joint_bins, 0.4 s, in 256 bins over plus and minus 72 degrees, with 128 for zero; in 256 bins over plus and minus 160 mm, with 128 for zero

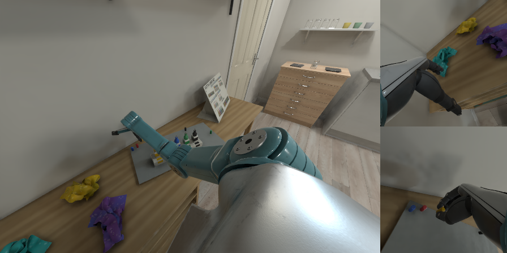R joints 47 13 -1 69 -13 -81 41, 630 -400 862, 1 0 -100, 69 -73 1, 5, tips 16 37 124, 24 57 125, 6 56 125. L joints 12 9 -17 144 0 -114 19, 374 179 914, -6 0 -100, -100 0 6, 96, tips 15 12 123, 21 -106 124, 4 -106 125. Torso joints 302. Base. Head -60 38. Camera 113 -75 1370, 39 -68 -61, -87 -50 0

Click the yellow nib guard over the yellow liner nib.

114 128 131 173 126 95 125 0 128 128 128 128 128 128 128 128 128 128 128 128 128 128 128 128 255 128 128 128 128 128 128 128 128 128 128 128 128 128 128 128
